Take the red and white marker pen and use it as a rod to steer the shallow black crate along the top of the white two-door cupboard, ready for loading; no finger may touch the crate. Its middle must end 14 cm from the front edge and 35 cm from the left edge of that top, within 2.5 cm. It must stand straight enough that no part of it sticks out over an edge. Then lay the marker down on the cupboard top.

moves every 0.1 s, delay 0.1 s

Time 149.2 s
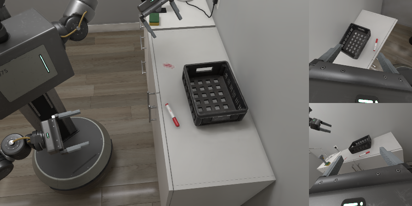C555 R442683352592507538535525410110e343721297 L516648442555573460418538457110e460612527

hold
L500503499
L500508498
L501518494498501501500
L502529491497501501500
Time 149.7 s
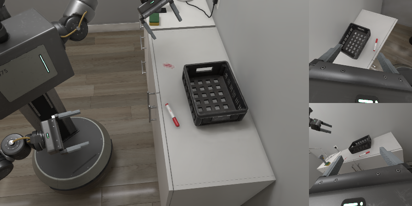C555 R442683352592507538535525410110e343721297 L516650442555573460418538457110e461612527

L503540487495502502500
L504549484494502503500
R500500500 L504553482493502504500
L503555481493502504500
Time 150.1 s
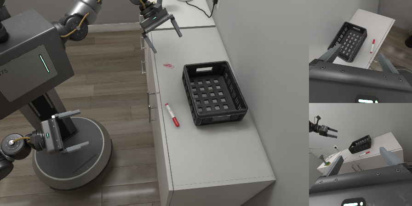C555 R442683352592507538535525410110e343721297 L518667436552572453416532456110e470624528

L503554481493503504500
L503554481493503504460
L503554481494503504460
L502554482494502505460
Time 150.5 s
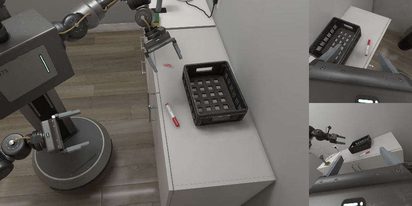C555 R443683352592507538535525410110e343721297 L519689428546569444413523457110e481645527

L502554483494502505460
L503555484494502506470
L503556485494503506500
L503555486494503506500
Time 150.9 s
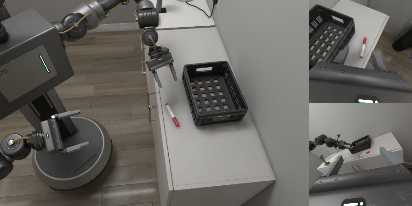C555 R442683352592507538535525410110e343721297 L520711421538568437410512459060e483651526

L502553488494503506500
L502549489495503506500
L502540492496502504500
L501529495498501503500
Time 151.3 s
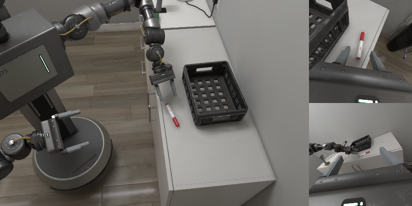C555 R442683352592507538535525410110e343721297 L521731416530566431408502462060e488660522

L500516498499500501500
L500507499
hold
L500501500
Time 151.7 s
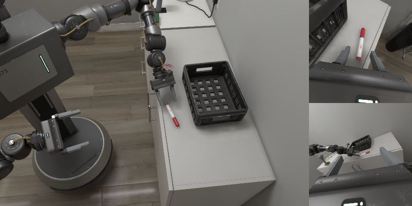C555 R442683352592507538536525410110e343721297 L521737415529565430407500462060e489665520

hold
hold
hold
L500502498500500500486
L501506496
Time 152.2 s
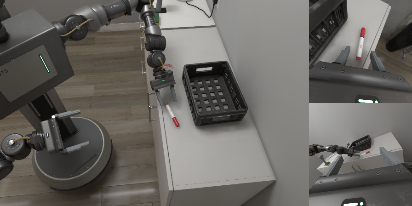C555 R442683352592507538535525410110e343721297 L521737415529565430407500462060e489665520

L502513495
L503518495
L501516496
L501511498
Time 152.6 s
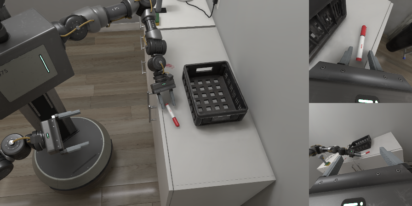C555 R442683352592507538535525410110e343721297 L522743413529565430407500462046e491669518

hold
L500502500
L500500500
L500500500500500500460
L500500500500500500460
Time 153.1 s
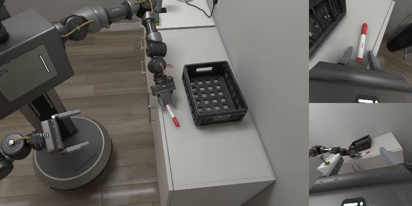C555 R442683352592507538535525410110e343721297 L522745412529565430407500462046e491671517

L500500500500500500460
hold
hold
hold
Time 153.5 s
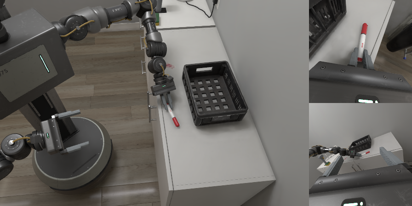C555 R442683352592507538535525410110e343721297 L522745412529565430407500462016e491672517

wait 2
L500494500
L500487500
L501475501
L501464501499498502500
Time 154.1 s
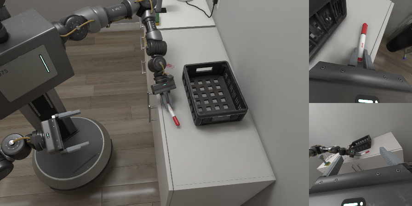C555 R443683352592507538535525410110e343721297 L523742413529565430407500462015e491670518

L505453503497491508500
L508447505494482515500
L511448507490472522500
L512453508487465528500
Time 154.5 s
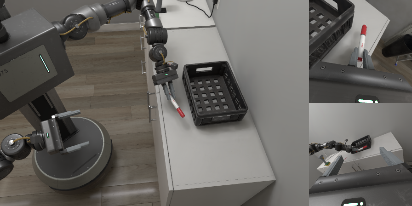C555 R442683352592507538535525410110e343721297 L525723414532565431416485448015e489662521

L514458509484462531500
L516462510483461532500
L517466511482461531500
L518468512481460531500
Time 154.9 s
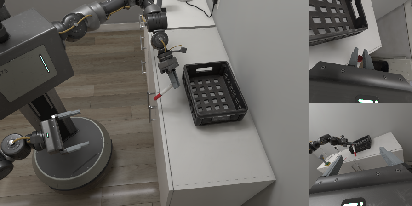C555 R442683352592507538536525410110e343721297 L531707418539565435466445424015e487657523

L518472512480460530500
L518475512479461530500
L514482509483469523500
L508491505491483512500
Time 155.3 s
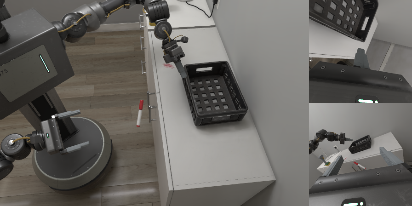C555 R442683352592507538536525410110e343721297 L538696423546565440531425442000e487656523

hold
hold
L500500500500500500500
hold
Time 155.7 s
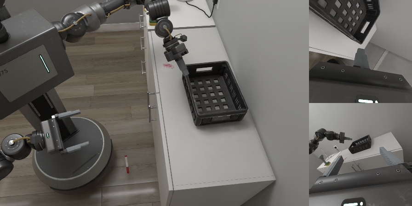C555 R442683352592507538535525410110e343721297 L539694424547565441541424449000e487656523

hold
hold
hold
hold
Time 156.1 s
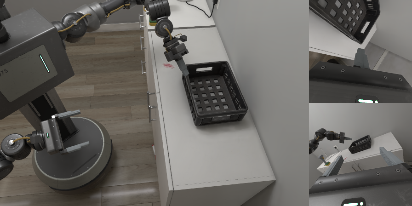C555 R442683352592507538535525410110e343721297 L539694424547565441541424449000e487656523

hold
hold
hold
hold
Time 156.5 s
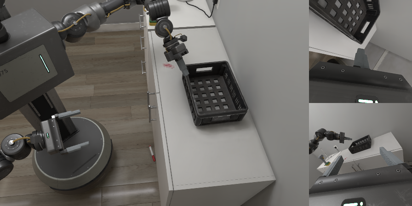C555 R442683352592507538535525410110e343721297 L539694424547565441541424449000e487656523

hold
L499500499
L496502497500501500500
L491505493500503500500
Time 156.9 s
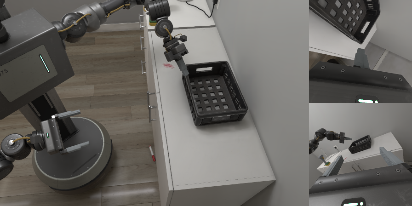C555 R442683352592507538535525410110e343721297 L539695423547565441541424449000e487656523

L483511487501505499500
L476517482501508499500
L469523476502512498500
L464527472503516496500
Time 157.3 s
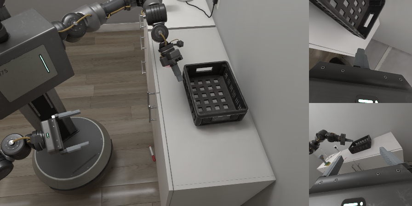C555 R442683352592507538535525410110e343721297 L531700418543566438535424445000e488658521

L463528472504518494500
L465527475504518492540
L468525478504518491540
L470524480505518491540
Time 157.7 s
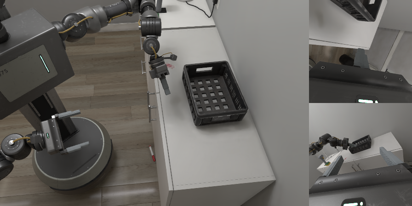C555 R442683352592507538535525410110e343721297 L517711407533566432514426435000e492664517

L473523482504518491540
L473524482504518490540
L474525484504517489540
L474525485504517489540
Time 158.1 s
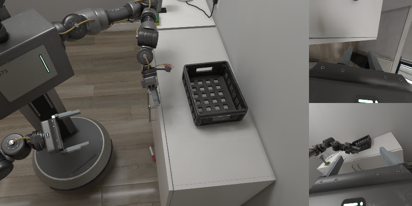C555 R442683352592507538535525410110e343721297 L506720400525566429487430430054e495672512

L475525487504517489529
L475526488503517489500
L476527489503517488500
L477528490503516488500
